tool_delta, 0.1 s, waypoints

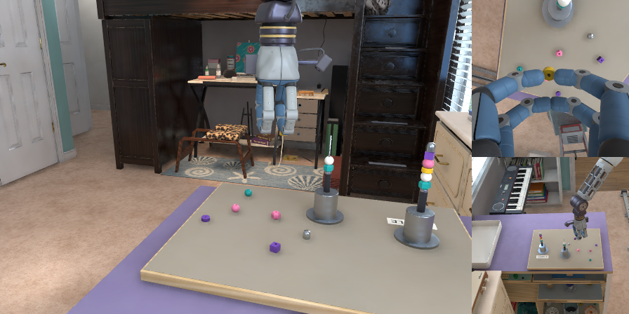R 67 161 645, -1 100 0, 7 0 -100, 9, tips 18 -14 132, 18 12 131, -18 6 129, -18 -6 129. Base. Camera 334, 0 30 95, 100 0 0

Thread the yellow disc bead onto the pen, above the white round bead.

R527509490500501494491t500507496i500490494m500494497r500506497 B500500500
